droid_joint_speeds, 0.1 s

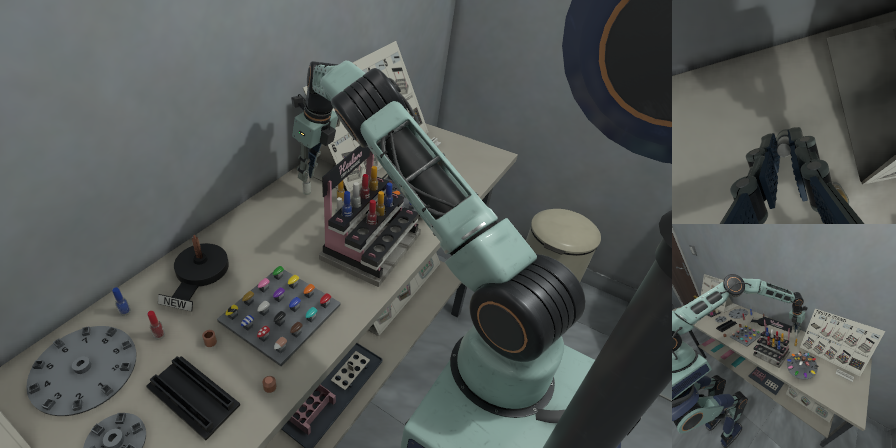R joints 14 62 -33 56 41 59 -47, 675 -312 82, 23 0 -97, -1 -100 0, 13. Torso joints 314. Base. Camera -22 472 796, 46 -60 -65, -79 -61 0

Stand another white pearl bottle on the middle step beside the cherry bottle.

[0.00, -0.08, -0.02, -0.06, -0.05, 0.12, 0.05, 0.94, 0.000, 0.000, 0.000, 0.00]
